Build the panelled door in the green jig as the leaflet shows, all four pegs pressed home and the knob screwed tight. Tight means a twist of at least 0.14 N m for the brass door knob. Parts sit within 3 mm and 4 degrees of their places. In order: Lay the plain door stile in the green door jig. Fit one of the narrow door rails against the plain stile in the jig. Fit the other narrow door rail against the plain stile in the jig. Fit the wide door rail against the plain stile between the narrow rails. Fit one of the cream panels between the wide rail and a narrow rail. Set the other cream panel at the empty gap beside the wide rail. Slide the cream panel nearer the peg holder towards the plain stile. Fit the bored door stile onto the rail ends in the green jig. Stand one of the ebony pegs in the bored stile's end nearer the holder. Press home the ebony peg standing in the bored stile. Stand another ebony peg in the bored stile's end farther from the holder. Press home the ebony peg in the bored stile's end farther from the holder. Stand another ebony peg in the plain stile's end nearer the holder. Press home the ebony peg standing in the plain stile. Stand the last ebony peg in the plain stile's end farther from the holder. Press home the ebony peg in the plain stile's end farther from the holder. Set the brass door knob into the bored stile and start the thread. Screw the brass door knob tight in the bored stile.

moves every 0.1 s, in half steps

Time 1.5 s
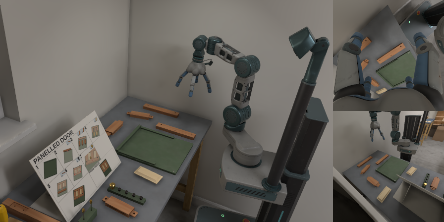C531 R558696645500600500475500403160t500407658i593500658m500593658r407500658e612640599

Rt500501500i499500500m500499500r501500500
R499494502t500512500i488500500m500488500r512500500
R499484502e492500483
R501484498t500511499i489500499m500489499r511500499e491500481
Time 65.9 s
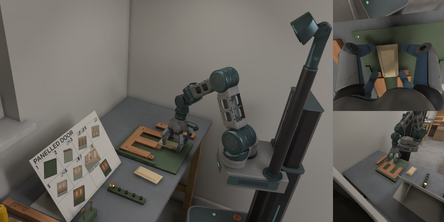C531 R536752589491600504403493476095t500443657i558500658m500557657r443500657e575637549

R511480496506546531500
R511486496503548532500
R511486496500548533500
R511488496497548536500
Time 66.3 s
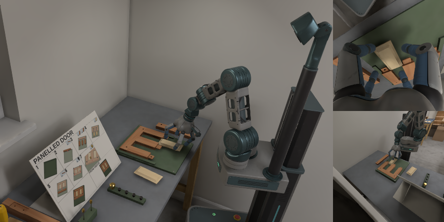C531 R538749588470595513406469511096t500443657i558500658m500557657r443500657e585633543

R511490496496546538500
R508502497496536533500
R503514499498524528500
R489520504501512518500
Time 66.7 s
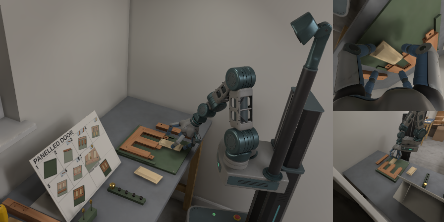C531 R538749588453586520420449533096t500443657i558500658m500557657r443500657e590632543

R475518511500504509500
R462512516501500503500
R454504519
R452500520
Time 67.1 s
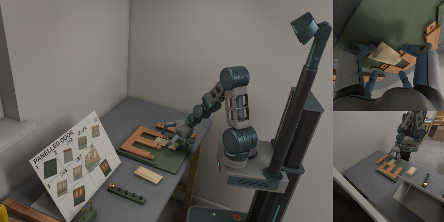C531 R530751592451585521422447533096t500443657i558500658m500557657r443500657e585635548

R451500522
R452500520e478514510
R452500520
R452500518
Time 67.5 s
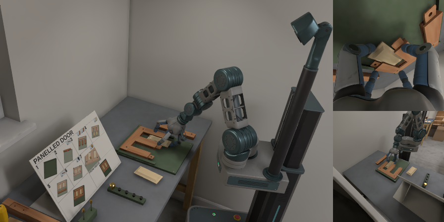C531 R520751596452585521422447533096t500442657i558500658m500557657r443500657e579637551

R453500521
R459500519
R467500516
R475500511
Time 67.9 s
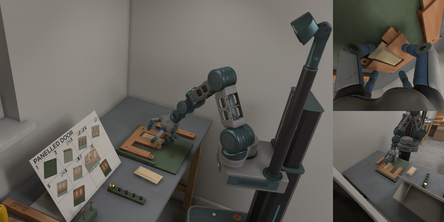C531 R512751600452585521421448533096t500443657i558500658m500557657r443500657e574639554

R484500506
R492500503
hold
hold
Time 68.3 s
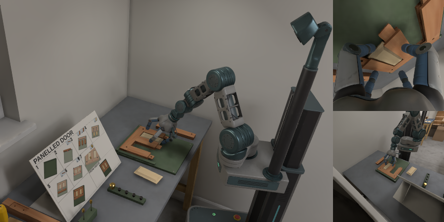C531 R510751600452585521422447533096t500443657i558500658m500557657r443500657e572640554

Rt500500501
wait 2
R508492497
R515480491t500497500i502500500m500502500r498500500
R515458476500496500500
